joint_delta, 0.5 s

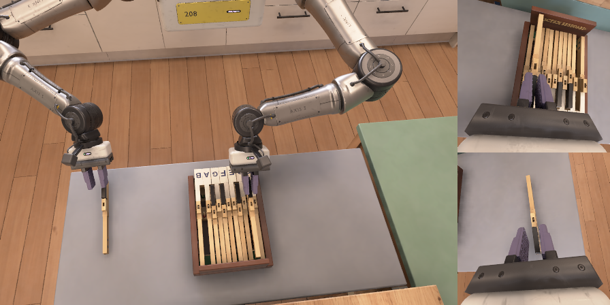R joints 54 74 -76 123 27 -51 -113, 504 -355 73, 73 4 -68, 5 -100 0, 23. L joints 81 24 -98 108 31 -79 -88, 577 42 110, 74 -1 -68, -2 -100 0, 10. Torso joints 282. Camera 867 -72 871, -46 8 -88, 12 99 3

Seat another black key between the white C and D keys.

R496496499496494501503500 L497500498499496502502490
